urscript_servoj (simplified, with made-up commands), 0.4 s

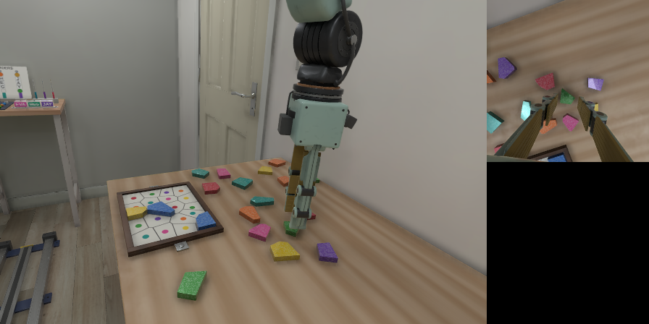R joints -6 48 99 1 34 33, 825 93 57, -1 1 -100, -46 -89 0, 54. Torso joints 154. Camera 470 -276 356, 47 81 -37, 88 -48 7
servoj([-0.1134, 0.8337, 1.7337, 0.0134, 0.5851, 0.5788])
rq_move(177)
set_torso([0.154])

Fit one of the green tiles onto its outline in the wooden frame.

servoj([-0.1168, 0.8337, 1.7430, -0.0012, 0.5660, 0.5953])
